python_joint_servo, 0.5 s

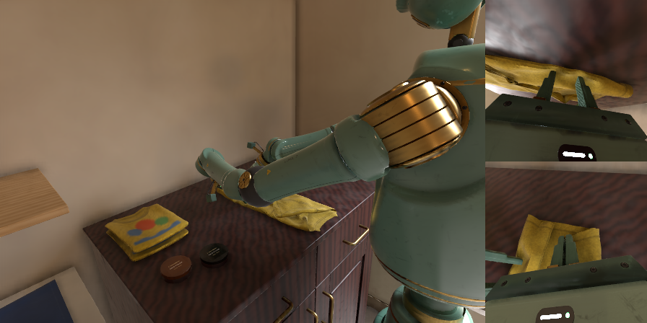R joints 66 8 -78 54 50 -44 -135, 673 -11 26, 65 31 -70, 43 -90 0, 2. L joints 58 8 -37 43 96 -95 -47, 591 79 20, 0 -56 -83, 100 0 0, 39. Torso joints 403. Base. Camera -73 672 487, 69 -64 -35, -70 -72 -6
right.servo_j([1.143, 0.142, -1.366, 0.946, 0.875, -0.767, -2.349])
right.gripper.move(0.002)
left.servo_j([1.019, 0.143, -0.651, 0.757, 1.668, -1.661, -0.816])
left.gripper.move(0.039)
torso.move(0.403)
base.move(0.000, 0.000, 0.000)

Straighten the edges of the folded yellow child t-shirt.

right.servo_j([1.136, 0.019, -1.313, 0.823, 0.642, -0.916, -1.976])
right.gripper.move(0.003)
left.servo_j([1.019, 0.142, -0.651, 0.751, 1.666, -1.659, -0.818])
